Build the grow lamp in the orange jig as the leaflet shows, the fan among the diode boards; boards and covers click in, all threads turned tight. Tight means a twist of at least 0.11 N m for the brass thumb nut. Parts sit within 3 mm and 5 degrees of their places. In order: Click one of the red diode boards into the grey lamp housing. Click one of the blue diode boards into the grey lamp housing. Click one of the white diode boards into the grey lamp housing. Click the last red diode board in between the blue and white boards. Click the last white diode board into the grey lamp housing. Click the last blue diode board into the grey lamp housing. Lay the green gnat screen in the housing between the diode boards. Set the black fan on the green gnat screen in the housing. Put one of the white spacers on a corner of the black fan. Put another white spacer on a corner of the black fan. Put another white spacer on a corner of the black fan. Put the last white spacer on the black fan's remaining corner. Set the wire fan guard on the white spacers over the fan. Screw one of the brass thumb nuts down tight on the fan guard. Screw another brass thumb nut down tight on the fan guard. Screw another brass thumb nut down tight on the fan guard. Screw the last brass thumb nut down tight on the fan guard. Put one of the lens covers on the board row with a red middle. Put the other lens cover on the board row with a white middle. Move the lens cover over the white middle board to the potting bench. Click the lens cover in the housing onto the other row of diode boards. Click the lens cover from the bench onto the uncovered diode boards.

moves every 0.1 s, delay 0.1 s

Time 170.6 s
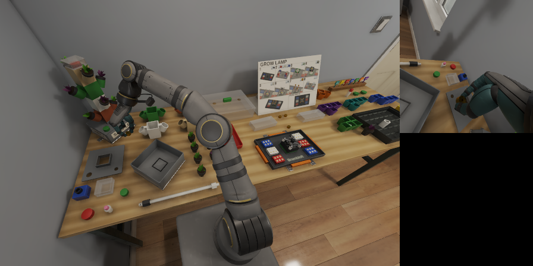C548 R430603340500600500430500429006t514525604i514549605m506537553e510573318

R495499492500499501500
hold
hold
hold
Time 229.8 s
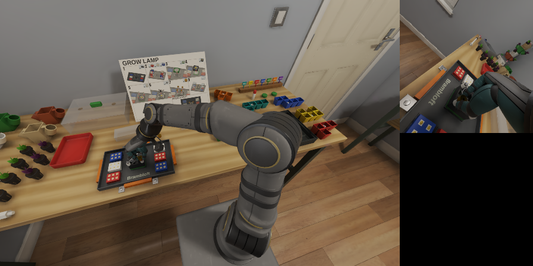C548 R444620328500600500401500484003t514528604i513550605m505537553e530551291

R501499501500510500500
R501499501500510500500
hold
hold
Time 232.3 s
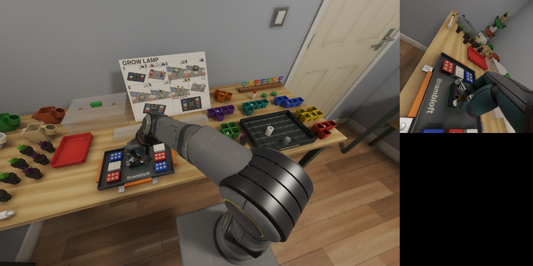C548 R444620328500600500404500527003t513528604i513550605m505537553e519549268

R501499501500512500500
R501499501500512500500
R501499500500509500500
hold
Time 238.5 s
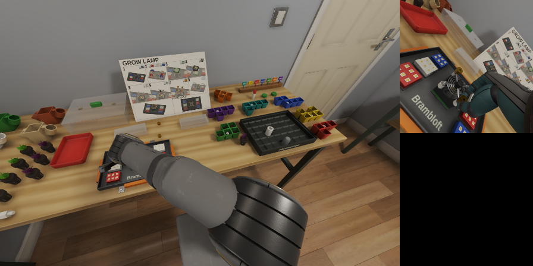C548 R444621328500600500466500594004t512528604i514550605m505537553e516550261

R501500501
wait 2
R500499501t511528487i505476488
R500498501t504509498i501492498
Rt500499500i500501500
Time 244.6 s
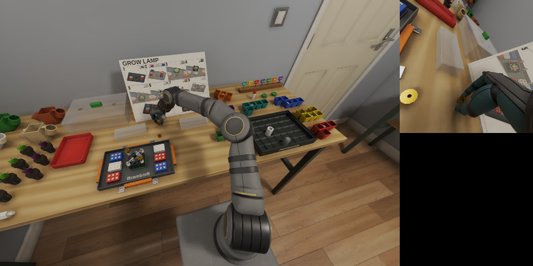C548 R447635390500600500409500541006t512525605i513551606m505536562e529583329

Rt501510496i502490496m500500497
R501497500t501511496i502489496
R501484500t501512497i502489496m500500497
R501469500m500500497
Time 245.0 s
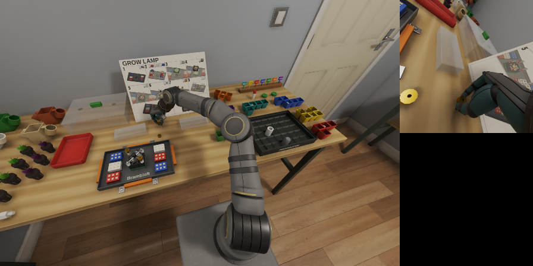C548 R447634390500600500409500541005t513526604i513550605m505537560e529583329

R500453497501498500500
R499445493501496500500m500500497
R498447483500490500500
R497456473500485500500
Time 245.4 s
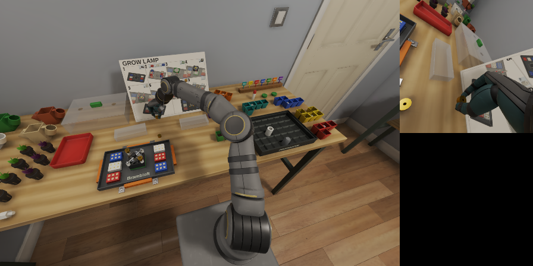C548 R446618388500600501408500538005t513526605i514550605m506537557e527578326

R497473466500481500500m500500498
R496487463500479500500e510498498
R496497462499478500500
R496499462499477500500m500501498
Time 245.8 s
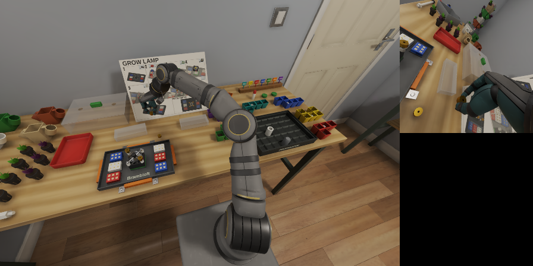C548 R445608376500600501401500515005t513526605i514550605m506537555e530576325

R496500462499478500500
R496500462500478500500
R496500461500478500500
R496499462500478500500
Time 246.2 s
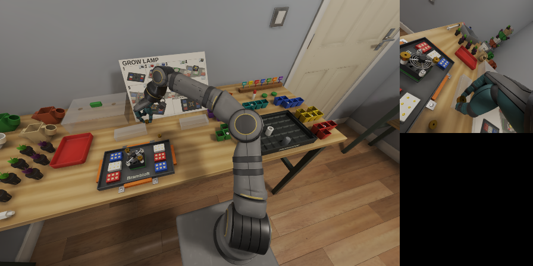C548 R443608362500600501401500487005t513526605i514550605m506538553e532576324

R496499462499478500500
R495500462499478500500
R495504462499478500500
R496509465500480500500
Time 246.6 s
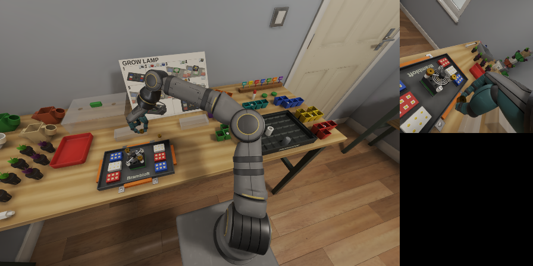C548 R441608348500600501408500460005t513526605i514550605m506538553e532576325

R498517475500485500500e499509506
R499522486500491500500e501511507
R500518495
R500510499
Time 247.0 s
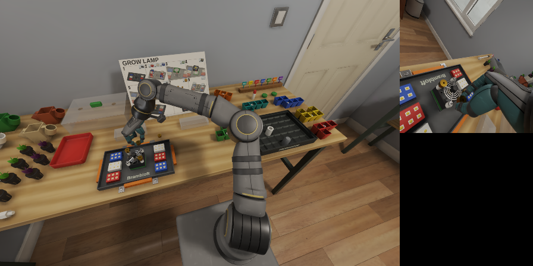C548 R440615339500600501417500444005t513526605i514550605m506538553e532579327

hold
hold
hold
R501502501500500499500t502512497
R501505501499500499500
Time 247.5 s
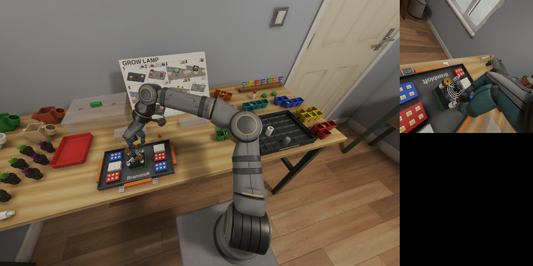C548 R440616339500600500417500444005t513526605i514550605m506538553e532580327

R501506501
R501505501
R501504500
R500504500
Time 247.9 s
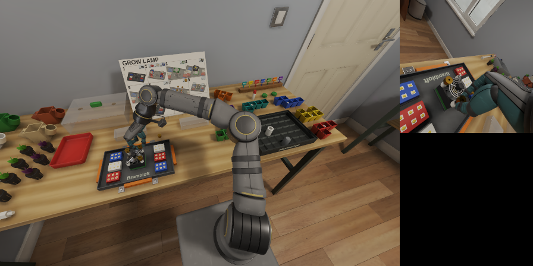C548 R440618339501600500417500444005t513526605i514550605m506538553e532581328

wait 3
R501500500t501506498i501495498
Rt500501500i500499500
R503501501t500499500i500501500
R504501502501500501500t500498500i500501500
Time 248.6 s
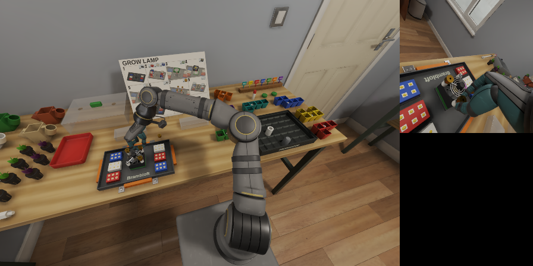C548 R440619339501600500417500444006t513526605i514551605m506538553e532581328

R503501506t500498500i500502500
R502500510t500497500i500502500
R505500516t500495500i500504499m500499503
R510500519i500503499m500499506
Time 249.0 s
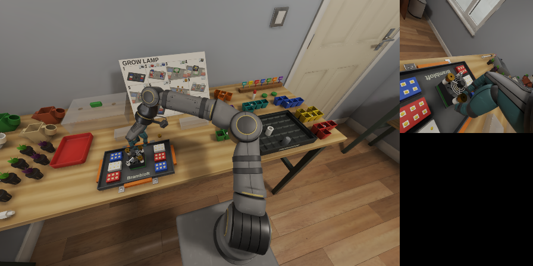C548 R441620341500600500417500444011t513524605i513556606m506538553e533581328

R515500516i500501499m500499507
R517499508i500499499m500500506
R514499493m500500504
R508499482i500498500
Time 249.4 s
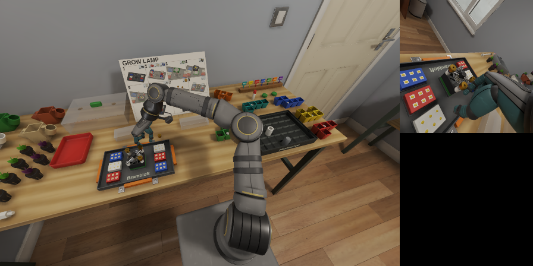C548 R446620346500600500417500445016t513520605i513560605m506536560e536582328

R499499476
R491500477
R485501490i500508502
R485501504i499509502
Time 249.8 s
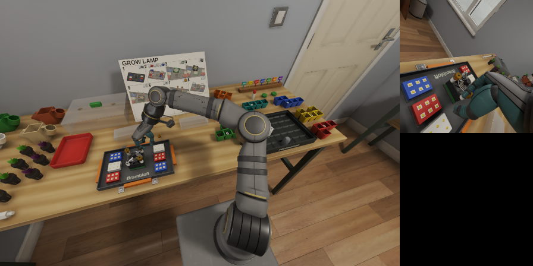C548 R445619339500600501417500444013t513520605i513554604m506536562e537580327

R492500518i499506501
R501499524i499503500
R510500521
R515500511i500495500
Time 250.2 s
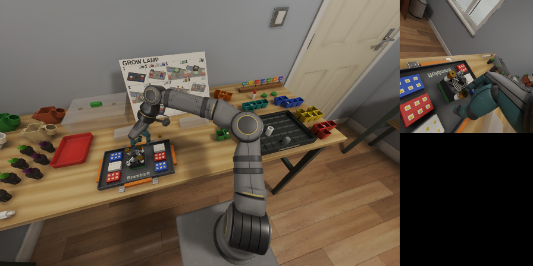C548 R443620345500600500417500444019t513520605i512565606m506536562e534581328

R514500495i500495500e515500499
R509499482i501494500
R500499475t500501500i501494499
R491500475
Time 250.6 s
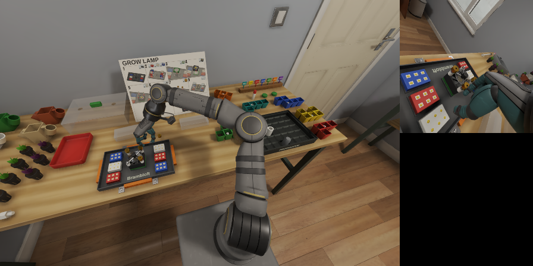C548 R447620344500600501416500445015t513519605i512557605m506536562e538581327

R485500489i500505501
R485500505i499508501
R492500518i499507501
R500500525i499506501
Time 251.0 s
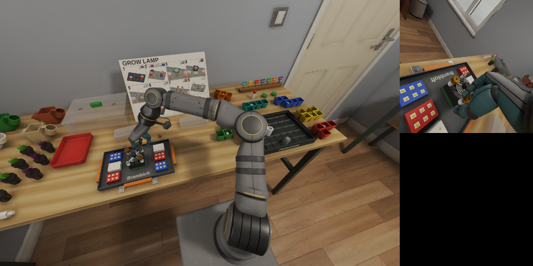C548 R443619340500600500417500444015t513520605i514559605m506537562e534581328

R510501522500501500500i499500500
R515500511i500495500
R514499494i500494499
R509499482i501493499
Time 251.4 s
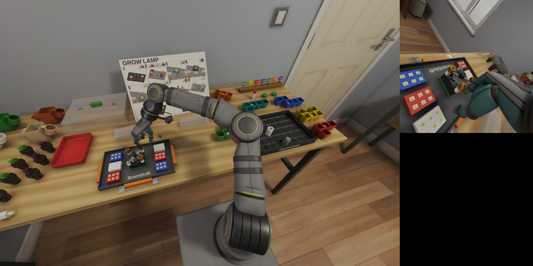C548 R446620346500600500417500445017t513520605i511564606m506536562e536581328

R500499476i501494499
R491500476
R486500489i500505501
R485500504i500508502
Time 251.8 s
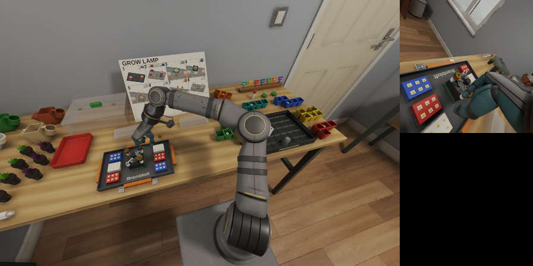C548 R445620339500600500417500445011t513520605i513551604m506536562e537579327

R492500518i499509502
R499500526i498509502
R509501523
R515500511i499496500e509505502
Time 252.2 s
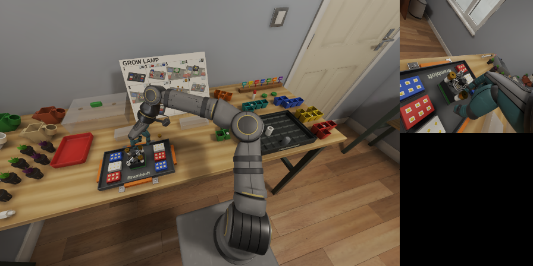C548 R443620344500600500417500444018t513520605i513565606m506536562e534581328

R514500494i500495499
R509499482i501493499
R500499476i501494499
R491500476
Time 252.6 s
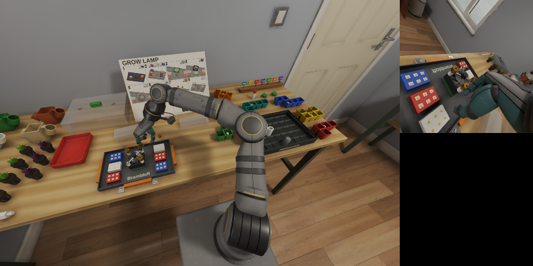C548 R447619343500600500416500445013t513520605i513555604m506536562e538580327

R485501490i500504501
R485501504i500507502
R492500518i499508502
R500500526i498507501
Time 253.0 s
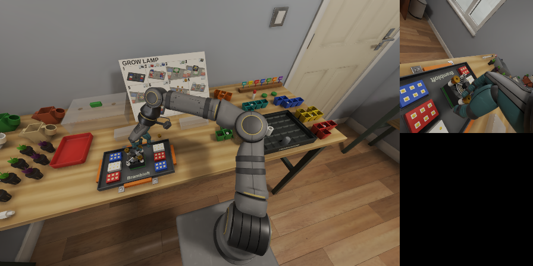C548 R443619340500600500417500444014t513520605i514557605m506536562e534581328

R509501523
R514500511i499495499
R514499494i500494499
R509499482i501494499
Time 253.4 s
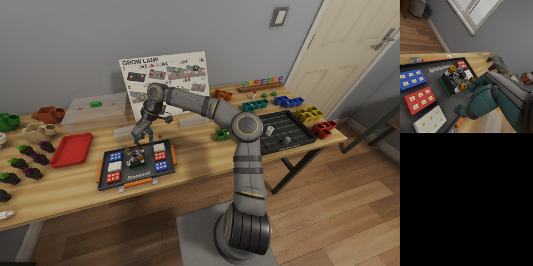C548 R446620346500600500417500445017t513520605i511563606m506536562e536581328

R500499476
R491500477
R484500488
R482501499i499507502
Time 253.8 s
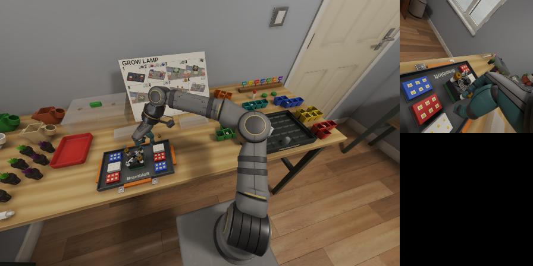C548 R445619339500600501417500445012t513520605i513553604m506536562e537579326

R486500504i499507502
Ri499507502
Ri500502500
Ri500499500
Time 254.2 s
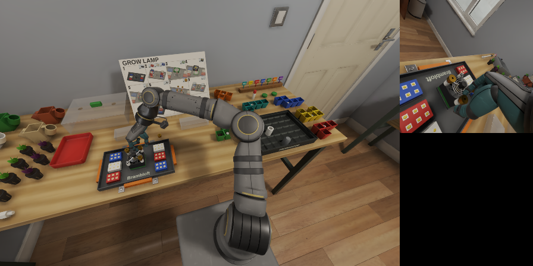C548 R441620340500600500417500445016t513520605i513561606m506537562e534580327

Ri500498499
hold
R499499505
R499499510
R503499517
R510500519
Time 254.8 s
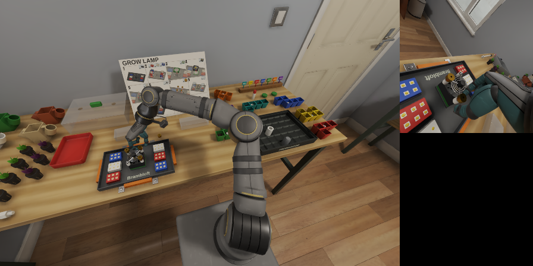C548 R441619341500600500417500445015t513520605i513559605m506537562e533580327

R515500516
R518500508
R514499494e516499499
R508499481
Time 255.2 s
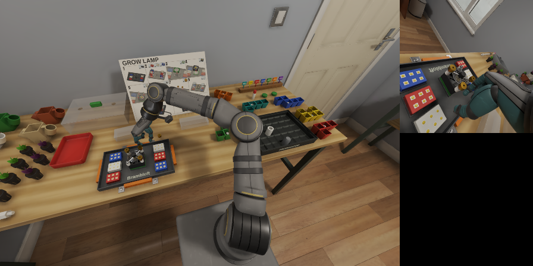C548 R446620346500600500417500445015t513520605i513559605m506536562e536581328

R497499476
R489500477
R484501489i500506502
R484501504i499511503
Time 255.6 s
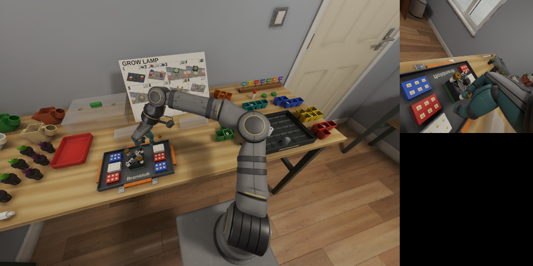C548 R445620340500600500417500445011t513520605i514550603m506536562e537580327

R492500519i499511502
R502500526i499506501
R512499521i499502500
R516499511i500497500
